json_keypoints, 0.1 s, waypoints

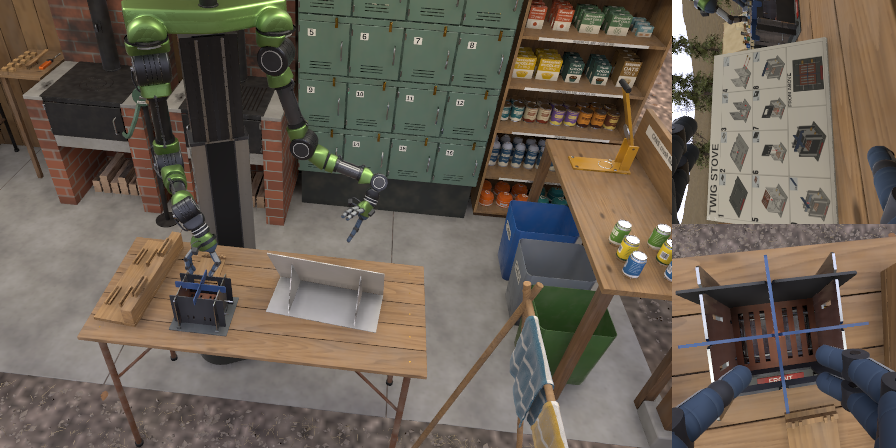R 528 -180 193, 21 -21 -96, -46 -88 9, 50, tips 0 -34 145, 12 33 147, -12 32 147. L 413 420 159, 53 -81 -24, -14 20 -97, 126, tips 0 75 145, 12 -74 147, -12 -74 147. Base. Camera 1963 -233 1565, -72 28 -64, 33 94 4
{"right": {"points": [503.4, -154.8, 308.0, 544.4, -149.3, 190.1, 512.2, -210.7, 196.6], "thumb": [0.0, -34.1, 145.2], "index": [11.5, 32.8, 146.8], "middle": [-11.5, 32.5, 146.5]}, "left": {"points": [349.8, 517.8, 188.1, 403.1, 434.9, 88.0, 423.0, 405.4, 229.7], "thumb": [0.0, 75.2, 145.4], "index": [11.5, -74.1, 146.5], "middle": [-11.5, -74.1, 146.5]}, "base": [0.0, 0.0, 0.000]}

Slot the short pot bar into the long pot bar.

{"right": {"points": [472.8, -157.5, 355.6, 513.5, -152.0, 237.6, 481.3, -213.4, 244.2], "thumb": [0.0, -34.2, 145.2], "index": [11.5, 32.9, 146.7], "middle": [-11.5, 32.5, 146.4]}, "left": {"points": [348.6, 516.7, 189.1, 402.0, 434.6, 88.4, 423.3, 405.0, 229.9]}, "base": [0.2, 0.1, 0.000]}
